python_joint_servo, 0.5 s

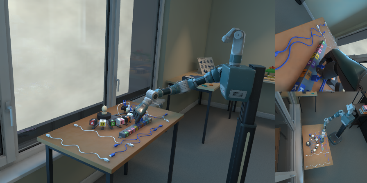R joints 59 16 -70 66 57 -44 -28, 672 56 52, 33 -11 -94, 37 93 3, 2, tips 18 35 124, 16 60 125, 7 45 63, -10 43 56, -22 42 51. Torso joints 733. Base. Camera 513 1655 714, 10 -96 -26, -99 -12 7
arm.servo_j([1.026, 0.281, -1.227, 1.157, 0.995, -0.765, -0.491])
arm.gripper.move(0.002)
arm.move_thumb(0.018, 0.035, 0.124)
arm.move_index(0.016, 0.060, 0.125)
arm.move_middle(0.007, 0.045, 0.063)
arm.move_ring(-0.010, 0.043, 0.056)
arm.move_little(-0.022, 0.042, 0.051)
torso.move(0.733)
base.move(0.000, 0.000, 0.000)

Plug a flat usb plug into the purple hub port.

arm.servo_j([1.016, 0.280, -1.231, 1.137, 0.998, -0.754, -0.507])
arm.gripper.move(0.000)
arm.move_thumb(0.020, 0.068, 0.108)
arm.move_index(0.022, 0.028, 0.108)
arm.move_ring(-0.010, 0.043, 0.055)
arm.move_little(-0.021, 0.041, 0.051)
